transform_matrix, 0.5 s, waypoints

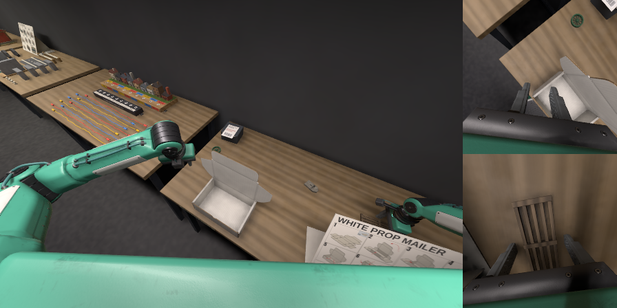R 381 -668 12, 0 0 -100, 92 -39 0, 85. L 503 198 283, 30 7 -95, 20 -98 -1, 35. Base. Camera 132 1 783, 65 2 -76, 3 -100 0
right matrix: 0.385 0.923 0.001 0.381 0.923 -0.385 0.000 -0.668 0.001 0.001 -1.000 0.012; gripper: 0.085
left matrix: 0.932 0.197 0.304 0.503 0.185 -0.980 0.068 0.198 0.311 -0.007 -0.950 0.283; gripper: 0.035
base: 0.000 0.000 0.000

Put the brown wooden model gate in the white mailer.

right matrix: 0.385 0.923 0.001 0.381 0.923 -0.385 -0.001 -0.667 0.000 0.001 -1.000 0.010; gripper: 0.082
left matrix: 0.932 0.197 0.304 0.503 0.186 -0.980 0.067 0.198 0.311 -0.006 -0.950 0.283; gripper: 0.036
